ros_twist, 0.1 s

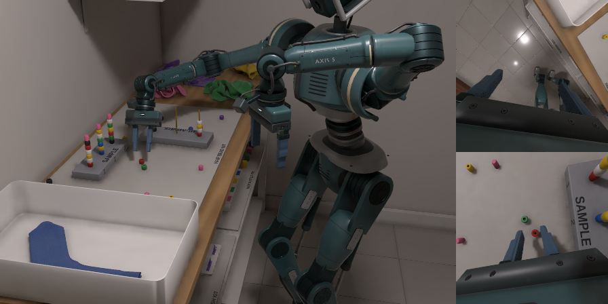R 586 -236 66, 25 43 -86, 87 -50 0, 33. L 428 311 278, 0 0 -100, 0 -100 0, 110. Base. Camera 942 1213 805, -37 -81 -46, -91 41 1

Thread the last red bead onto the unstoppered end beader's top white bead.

right_twist: {linear: {x: 0.015, y: 0.010, z: -0.030}, angular: {x: 0.01, y: 0.02, z: 0.02}}
right_gripper: {position: 0.033}
left_twist: {linear: {x: 0.000, y: 0.000, z: 0.000}, angular: {x: 0.00, y: 0.00, z: 0.00}}
left_gripper: {position: 0.110}
cmd_vel: {linear: {x: 0.000, y: 0.000}, angular: {z: 0.00}}
